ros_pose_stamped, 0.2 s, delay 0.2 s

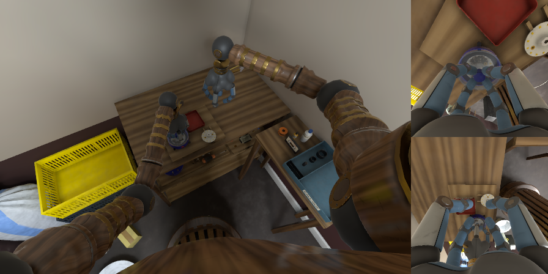R 710 -207 267, 1 0 -100, -87 49 0, 48, tips 0 -34 179, 33 0 179, 0 33 179, -33 0 179. L 660 28 83, 0 0 -100, 26 -97 0, 24, tips 0 21 178, 22 0 178, 0 -22 178, -22 0 177. Camera 103 -16 1009, 48 -10 -87, -20 -98 0
right_pose: {position: {x: 0.7103, y: -0.2072, z: 0.2669}, orientation: {x: -0.506, y: 0.863, z: -0.001, w: 0.003}}
right_gripper: {position: 0.0479}
right_thumb: {thumb_x: 0.0000, thumb_y: -0.0342, thumb_z: 0.1791}
right_index: {index_x: 0.0333, index_y: 0.0000, index_z: 0.1787}
right_middle: {middle_x: 0.0000, middle_y: 0.0333, middle_z: 0.1787}
right_ring: {ring_x: -0.0333, ring_y: 0.0000, ring_z: 0.1787}
left_pose: {position: {x: 0.6598, y: 0.0278, z: 0.0830}, orientation: {x: 0.991, y: 0.131, z: 0.000, w: 0.002}}
left_gripper: {position: 0.0238}
left_thumb: {thumb_x: 0.0000, thumb_y: 0.0214, thumb_z: 0.1775}
left_index: {index_x: 0.0216, index_y: 0.0004, index_z: 0.1776}
left_middle: {middle_x: 0.0002, middle_y: -0.0220, middle_z: 0.1777}
left_ring: {ring_x: -0.0219, ring_y: 0.0001, ring_z: 0.1772}

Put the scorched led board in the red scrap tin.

right_pose: {position: {x: 0.7106, y: -0.2071, z: 0.2666}, orientation: {x: -0.506, y: 0.863, z: -0.001, w: 0.003}}
right_thumb: {thumb_x: 0.0000, thumb_y: -0.0340, thumb_z: 0.1790}
right_index: {index_x: 0.0336, index_y: 0.0000, index_z: 0.1788}
right_middle: {middle_x: 0.0000, middle_y: 0.0336, middle_z: 0.1788}
right_ring: {ring_x: -0.0336, ring_y: 0.0000, ring_z: 0.1788}
left_pose: {position: {x: 0.6594, y: 0.0281, z: 0.0887}, orientation: {x: 0.987, y: 0.158, z: 0.000, w: 0.001}}
left_gripper: {position: 0.0094}
left_thumb: {thumb_x: 0.0000, thumb_y: 0.0135, thumb_z: 0.1735}
left_index: {index_x: 0.0106, index_y: -0.0006, index_z: 0.1717}
left_middle: {middle_x: 0.0000, middle_y: -0.0110, middle_z: 0.1717}
left_ring: {ring_x: -0.0119, ring_y: 0.0014, ring_z: 0.1722}
